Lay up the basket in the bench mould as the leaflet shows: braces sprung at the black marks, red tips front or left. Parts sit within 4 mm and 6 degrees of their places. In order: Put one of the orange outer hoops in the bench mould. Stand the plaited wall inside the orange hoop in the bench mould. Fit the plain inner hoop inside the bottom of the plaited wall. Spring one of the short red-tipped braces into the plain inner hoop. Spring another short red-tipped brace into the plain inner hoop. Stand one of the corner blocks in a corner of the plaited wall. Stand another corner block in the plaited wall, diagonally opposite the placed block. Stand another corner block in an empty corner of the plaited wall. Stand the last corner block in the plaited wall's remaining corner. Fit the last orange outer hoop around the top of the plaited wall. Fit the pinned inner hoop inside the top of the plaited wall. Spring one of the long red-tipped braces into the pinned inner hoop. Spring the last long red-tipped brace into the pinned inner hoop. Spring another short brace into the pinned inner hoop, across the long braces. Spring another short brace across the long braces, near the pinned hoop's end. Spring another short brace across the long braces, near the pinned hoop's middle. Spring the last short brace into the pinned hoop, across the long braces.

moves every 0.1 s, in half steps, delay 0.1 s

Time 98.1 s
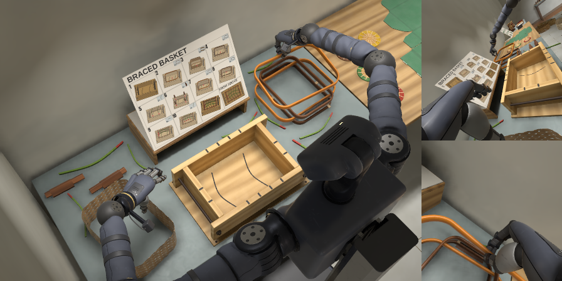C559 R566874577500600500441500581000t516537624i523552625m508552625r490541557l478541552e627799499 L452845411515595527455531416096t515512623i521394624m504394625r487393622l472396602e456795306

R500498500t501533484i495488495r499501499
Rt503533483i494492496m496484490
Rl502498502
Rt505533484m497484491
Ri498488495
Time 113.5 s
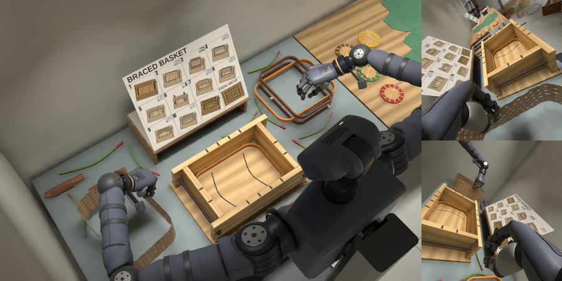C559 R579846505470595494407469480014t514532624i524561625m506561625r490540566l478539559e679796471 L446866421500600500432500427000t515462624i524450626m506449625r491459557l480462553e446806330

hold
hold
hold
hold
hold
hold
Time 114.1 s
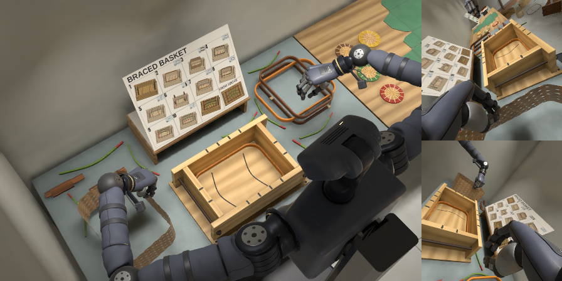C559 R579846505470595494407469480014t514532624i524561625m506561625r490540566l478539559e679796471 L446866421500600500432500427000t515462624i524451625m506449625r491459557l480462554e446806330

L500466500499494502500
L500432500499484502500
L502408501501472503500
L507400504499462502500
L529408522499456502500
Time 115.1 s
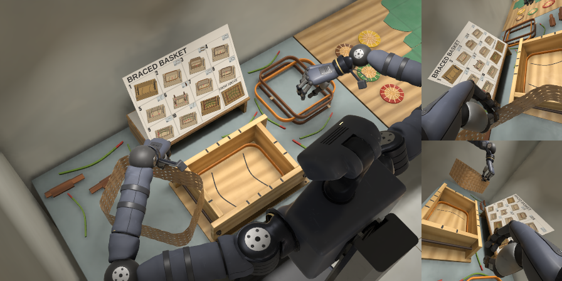C559 R579846505470595494407469480014t514532624i524561625m506561625r490540566l478539559e679796471 L462837435498600497482497402000t515462624i524451625m506449625r491459557l480462554e445797333

L585498568498456499500
L584498570498454499500
L586500571499454502500e510490630
L586500571497454501500e521488637
L584498570498454499500e537490640
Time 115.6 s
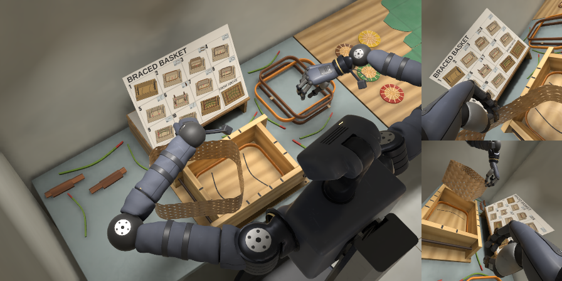C559 R579846505470595494407469480014t514532624i524561625m506561625r490540566l478539559e679795471 L484837454499600495522496403000t515462624i524451625m506449625r491459557l480462554e444797362

L585500568498456499500e553490640
L583502567497456501500
L577510561497458501500
L553524544500470500500
L529538522500482500500
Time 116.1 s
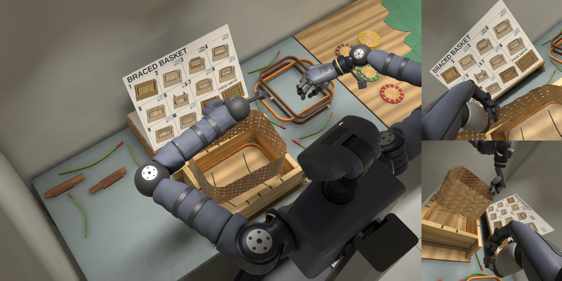C559 R579846505470595494407469480014t514532624i524561625m506561625r490540566l478539559e679796471 L506838472501600493558494419000t515462624i524451625m506449625r491459557l480462554e458795398

L509528505500490500500
L500510500
hold
hold
hold
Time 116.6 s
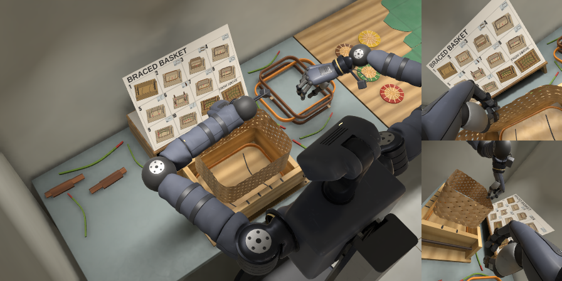C559 R579846505470595494407469480014t514532624i524561625m506561625r490540566l478539559e679796471 L507843473501600494563494423000t515462624i524451625m506449625r491459557l480462554e462798403

hold
L498532499499500497500
L498566499
L499582497501500498500e498540492
L500580496505500499500e497538489
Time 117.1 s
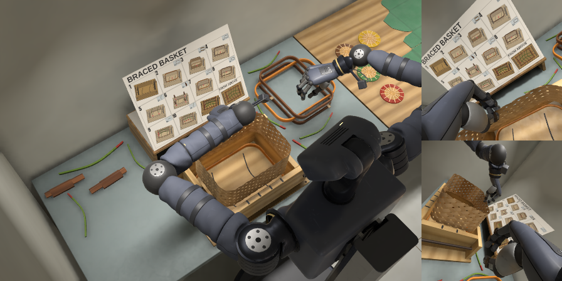C559 R579846505470595494407469480014t514532624i524561625m506561625r490540566l478539559e679796471 L507852473503600493563493423000t515462624i524451625m506449625r491459557l480462554e462802403

L501576494507500500500e497542486
L501570494507500500500e498540487
L499554497
L498538499501500498500
L500520496
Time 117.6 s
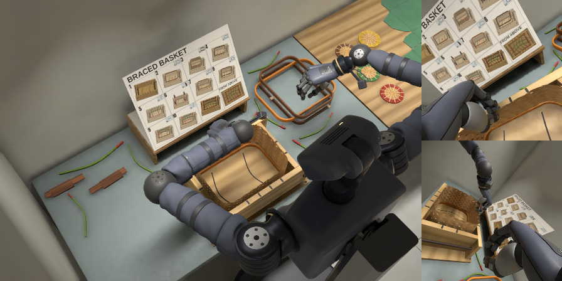C559 R579846505470595494407469480014t514532624i524561625m506561625r490540566l478539559e679796471 L507870473503600498563497423000t515462624i524451625m506449625r491459557l480462554e462812400

L498506492
L497500489
L499502490
L502510497499500502500
L505516503498500503500
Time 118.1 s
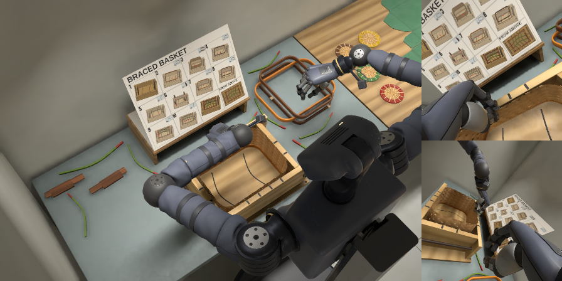C559 R579846505470595494407469480014t514532624i524561625m506561625r490540566l478539559e679796471 L507872471503600498563497422000t515462624i524451625m506449625r491459557l480462554e461814398

L505518508495500504500
L505516508
L503510507499500502500
L501506503
hold
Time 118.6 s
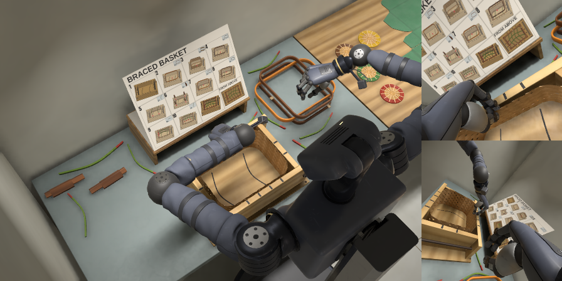C559 R579846505470595494407469480014t514532624i524561625m506561625r490540566l478539559e679796471 L508876472500600496563497423000t515462624i524451625m506449625r491459557l480462554e464816401

hold
hold
R498498511501494494500t501491500i499509500m500510500 L498500499t502483493i497508496m499507496l500500501
R494504522503486488500i499510500 Lt501500500i500501500m500501500l500500501
R490536536503478483500t500492500 Lt500501500i500499500m500499500l501500500
R487570544504474482500i500503500e443538552 Lt500502500i500497500m500497500l501500500
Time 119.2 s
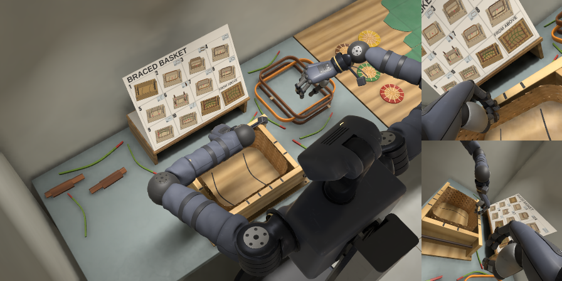C559 R579847507474596494407473476027t515526624i524568625m506568625r490540566l478539559e676798474 L508877472500600496563497423000t515463624i524450625m506449625r491459557l480462554e464816401

R486588546507474481500 Lt500503499i501495500m500496499
R487588544509474482500 L500496500t500506499i501489500m500491500r500501502l500500501
R490588539509476482500 L502478497t500506500i501486499l500500502
R491582534510478483500 L502458497t500502501i500486498r500501505l499499504
R493570524509480485500 L502444497t500498501i499493499e493470503
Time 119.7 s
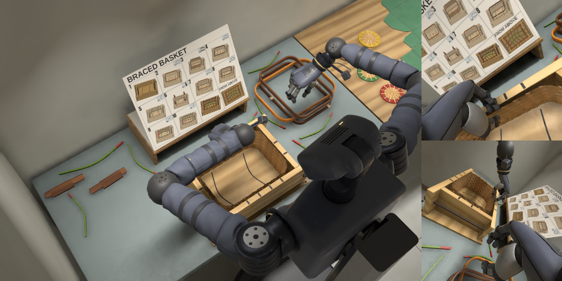C559 R576868519492600495412490453034t515522624i523571625m506571625r490540566l478539559e659809487 L508875472500600496563497423013t515470624i525443626m507440625r491460558l479462555e463815401

R495552511506484490500 L501438494500502500500i499500500l500500503e490462501
R498528503505492496500 L492440486503512502500i499503501r499500502
L479450473505522503500r499500502l500500502
L458462453507530504500
L443470437510536504500i500501500r500500502
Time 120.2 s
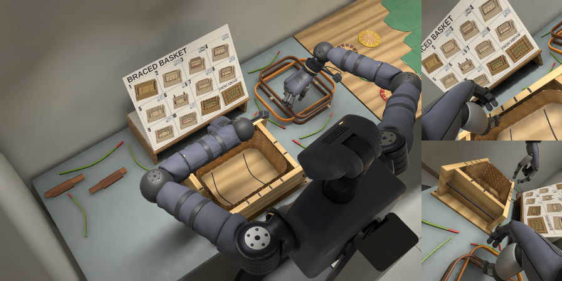C559 R575880523500600500418499443034t515522624i523571625m506571625r490540566l478539559e650814490 L506860469499600498557499418015t515468625i524438625m507439625r490460563l479462559e458807397

L434478427511538505500r500500502e435478369
L431482425511540505500e446476354
L433484426511540502500e459476341
L433484426509540501500
L433484426509540501500
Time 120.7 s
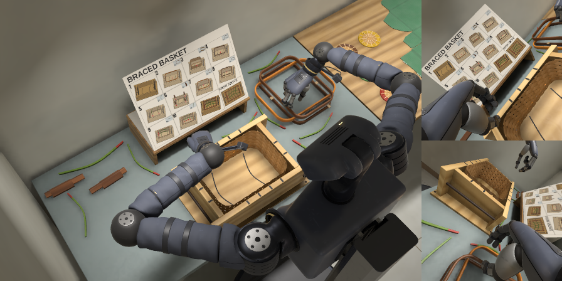C559 R575880523500600500418500443034t515522624i523571625m506571625r490540566l478539559e651814490 L489854451496600509524510404014t515468625i524439625m507439625r490460566l478461560e444801362

R500500500 L432488428510538499500
L436490433511536497500
L442488438510534499500
L445488445508530498500
L448490447508528498500
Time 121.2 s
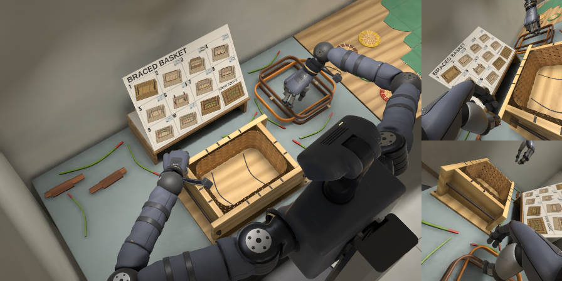C559 R575880523500600500418500443034t515522624i523571625m506571625r490540566l478539559e651814490 L473850432501598519491519402014t515468625i524439625m506439625r490460566l478461560e447796324

L450492448508530498500
L446492446507532497500
L444488442508532495500
L449488445508530495500
L457490455507526497500
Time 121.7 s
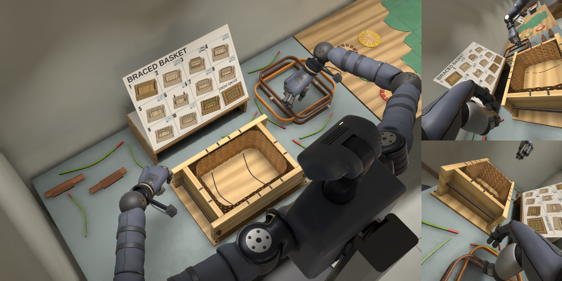C559 R575880523500600500418500443034t515522624i523571625m506571625r490540566l478539559e651814490 L459848418509596525466526410014t515468625i524439625m506439625r490460566l478461560e455795308

L471494471504520498500
L487498487503510499500
hold
hold
hold
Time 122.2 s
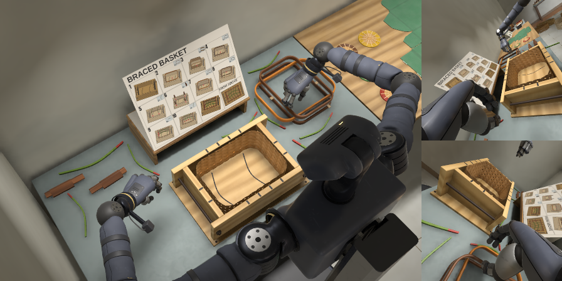C559 R575880523500600500418500443034t515522624i523571625m506571625r490540566l478539559e651814490 L452846411514595527454531417014t515468625i524439625m506439625r490460566l478461560e456795306

hold
B504500500
B517500500
B532500500
B542500500
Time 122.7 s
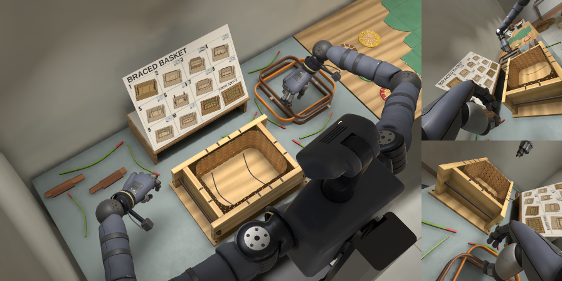C559 R573879525499600501418500443034t515522624i523571625m506571625r490540566l478539559e649814492 L450845414514595528454531417014t515468625i524439625m507439625r490460566l478461560e454795308

B542500500
B533500500
B517500500
hold
hold
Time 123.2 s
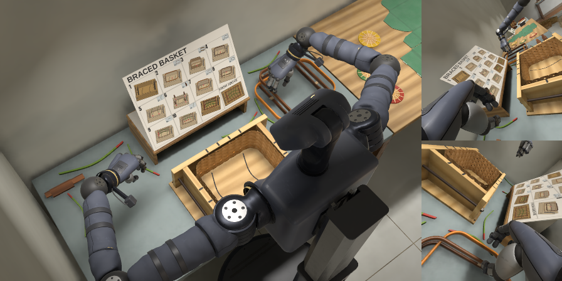C559 R562881540500600499418500443034t515522624i523571625m506571625r490540566l478539559e638814506 L439847429515595526454530416014t515468625i524439625m506439625r490460566l478461560e444795322

hold
hold
hold
hold
hold
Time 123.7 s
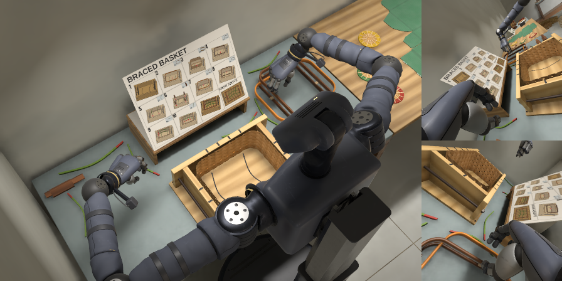C559 R563880539500600500418500443034t515522624i523571625m506571625r490540566l478539559e638814506 L440846428515595527454531417014t515468625i524439625m506439625r490460566l478461560e444795322

R500524504500498500500
R495552511500496500500
R494566510
R498562508503498499500
R500550500
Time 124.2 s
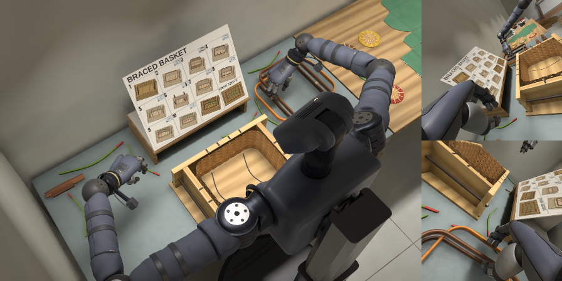C559 R562891541500600500419500441034t515522624i523571625m506571625r490540566l478539559e634818507 L440846428514595527454531417014t515468625i524439625m506439625r490460566l478461560e444795322

R501536498
R501520498500500500500
hold
R500500500
hold
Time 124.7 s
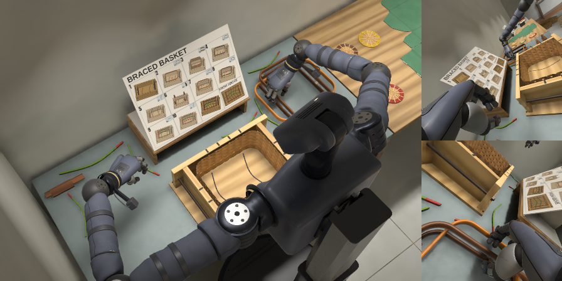C559 R562897541500600500419500441034t515522624i523571625m506571625r490540566l478539559e632822506 L440846427514595527454531417014t515468625i524439625m506439625r490460566l478461560e444795322

Rt500503500i500496500m500496500
Rt500504500i500495500
Ri500495500m500495500
Rt500503500i500495500m500495500
Rt500503500i500495500
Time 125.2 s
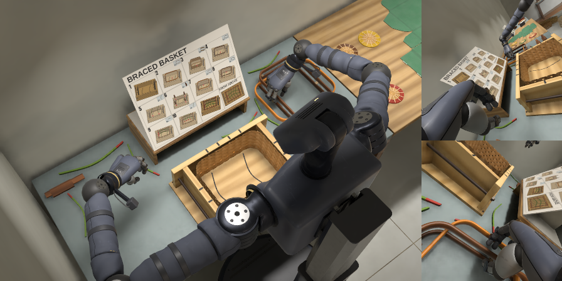C559 R562897541500600500419500441025t515526624i523566625m506567625r490540566l478539559e632822506 L440846427514595527454531417014t515468625i524439625m506439625r490460566l478461560e444795322

Rt500503500i500495500m500495500
Rt500503500i500495500m500495500
Rt500503500i500495500m500495500
Rt500504500i500495500m500495500
Rt500504500i500494500m500495500
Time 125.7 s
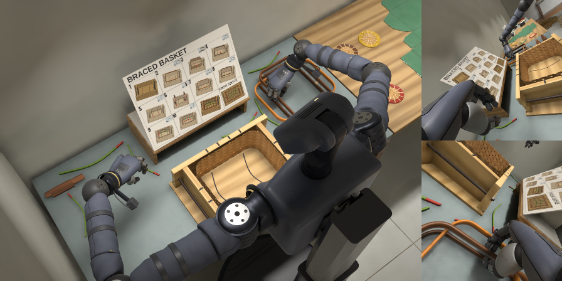C559 R562897541500600500419500441014t515530624i524558626m506559625r490540566l478539559e632822506 L440846427514595527454531417014t515468625i524439625m506439625r490460566l478461560e444795322

Rt500504500i500494500m500495500
Rt500504500i500494499m500495500
Rt500504500i500496499m500495500
Rt500501500m500500499
Rt501513496i498493498m500495497r500500498l501500499
Rt503525490i496488495m499490494r500500497l501500497
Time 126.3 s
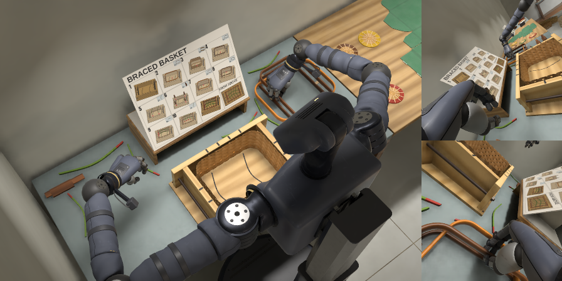C559 R562897541500600500419500441003t515534625i524552626m506553626r490540566l478539559e632822506 L440846427514595527454531417014t515468625i524439625m506439625r490460566l478461560e444795322

Rt504532484i495484492m499486492
R500494500t504531485i496484492r500500497l501500497
R500486500t504531485i495483492m500486492r500500497
R500472500l500500498
R500462500t505531485r500500497l500500498
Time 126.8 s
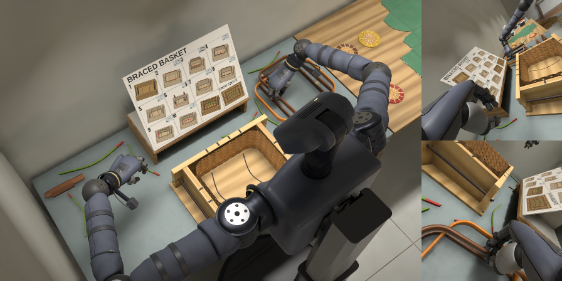C559 R562896541500600500419500441000t515536624i523551625m505552624r490540562l479540556e632822506 L440846427514595527454531417014t515468625i524439625m506439625r490460566l478461560e444795322

R500450500i496482492l500500498
R500442500e514470504
R500440500m501487493r500501497l500501498
R500444500
R500466500
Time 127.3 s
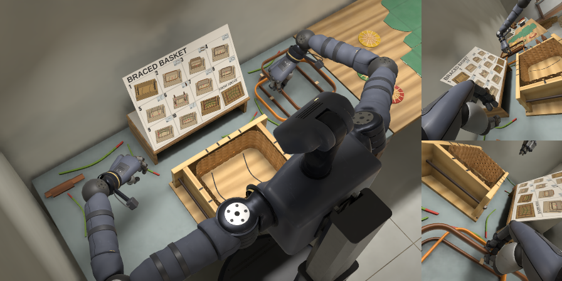C559 R562883541500600500419500441000t515536624i524551626m504551624r490540559l479540553e636816507 L440846427514595527454531417014t515468625i524439625m506439625r490460566l478461560e444795322

hold
Rr500501499l500501499
hold
hold
Rr499501499
